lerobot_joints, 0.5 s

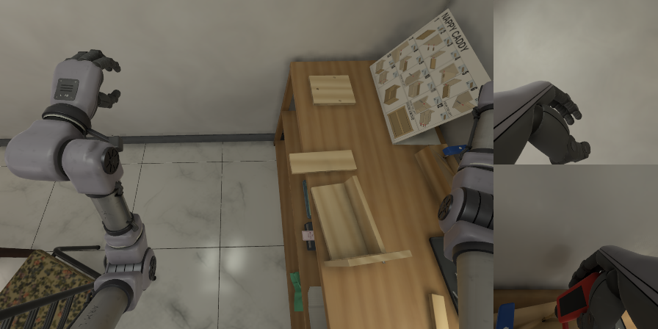R joints 57 35 39 -22 -102 86, 479 -711 1005, -6 -3 -100, -53 -84 6, 31, tips -9 22 120, 22 61 123, 5 73 126, -13 77 122, -32 64 109. L joints 23 8 131 6 -69 0, 581 294 1170, 74 4 -68, -68 9 -73, 36, tips 15 -21 124, 23 -72 126, 5 -73 125, -13 -73 122, -34 -73 109. Torso joints 438. Base. Head 0 66. Camera 219 0 1528, 41 0 -91, 0 -100 0
{"right_j1.pos": 56.5, "right_j2.pos": 35.2, "right_j3.pos": 38.6, "right_j4.pos": -22.2, "right_j5.pos": -102.2, "right_j6.pos": 86.3, "right_grip.pos": 32, "right_thumb_x.pos": -9.1, "right_thumb_y.pos": 21.5, "right_thumb_z.pos": 119.9, "right_index_x.pos": 21.8, "right_index_y.pos": 61.1, "right_index_z.pos": 123.2, "right_middle_x.pos": 5.0, "right_middle_y.pos": 73.2, "right_middle_z.pos": 126.2, "right_ring_x.pos": -13.4, "right_ring_y.pos": 76.9, "right_ring_z.pos": 121.8, "right_little_x.pos": -31.6, "right_little_y.pos": 64.1, "right_little_z.pos": 109.5, "left_j1.pos": 23.2, "left_j2.pos": 8.3, "left_j3.pos": 130.6, "left_j4.pos": 5.5, "left_j5.pos": -69.1, "left_j6.pos": -0.3, "left_grip.pos": 38, "left_thumb_x.pos": 15.2, "left_thumb_y.pos": -21.2, "left_thumb_z.pos": 124.4, "left_index_x.pos": 22.8, "left_index_y.pos": -72.4, "left_index_z.pos": 125.6, "left_middle_x.pos": 5.0, "left_middle_y.pos": -72.6, "left_middle_z.pos": 125.2, "left_ring_x.pos": -13.1, "left_ring_y.pos": -72.9, "left_ring_z.pos": 121.9, "left_little_x.pos": -33.6, "left_little_y.pos": -73.3, "left_little_z.pos": 109.2, "t1.pos": 438.2, "forward.pos": 0.0, "left.pos": 0.0, "turn_left.pos": 0.0, "pan.pos": 0.0, "tilt.pos": 65.9}

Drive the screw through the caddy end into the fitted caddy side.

{"right_j1.pos": 55.9, "right_j2.pos": 34.9, "right_j3.pos": 37.9, "right_j4.pos": -22.3, "right_j5.pos": -101.2, "right_j6.pos": 87.3, "right_grip.pos": 16, "right_thumb_x.pos": 11.9, "right_thumb_y.pos": 66.0, "right_thumb_z.pos": 105.5, "right_index_x.pos": 19.8, "right_index_y.pos": 38.8, "right_index_z.pos": 111.6, "right_middle_x.pos": 6.0, "right_middle_y.pos": 55.3, "right_middle_z.pos": 120.1, "right_ring_x.pos": -11.5, "right_ring_y.pos": 69.3, "right_ring_z.pos": 121.0, "right_little_x.pos": -31.3, "right_little_y.pos": 64.7, "right_little_z.pos": 109.5, "left_j1.pos": 23.2, "left_j2.pos": 8.3, "left_j3.pos": 130.6, "left_j4.pos": 5.5, "left_j5.pos": -69.1, "left_j6.pos": -0.3, "left_grip.pos": 38, "left_thumb_x.pos": 14.8, "left_thumb_y.pos": -20.6, "left_thumb_z.pos": 124.1, "left_index_x.pos": 22.5, "left_index_y.pos": -72.4, "left_index_z.pos": 125.6, "left_middle_x.pos": 5.0, "left_middle_y.pos": -72.3, "left_middle_z.pos": 125.1, "left_ring_x.pos": -13.2, "left_ring_y.pos": -72.6, "left_ring_z.pos": 121.9, "left_little_x.pos": -33.2, "left_little_y.pos": -73.2, "left_little_z.pos": 109.2, "t1.pos": 438.3, "forward.pos": 0.1, "left.pos": 0.0, "turn_left.pos": 0.0, "pan.pos": 0.0, "tilt.pos": 65.9}
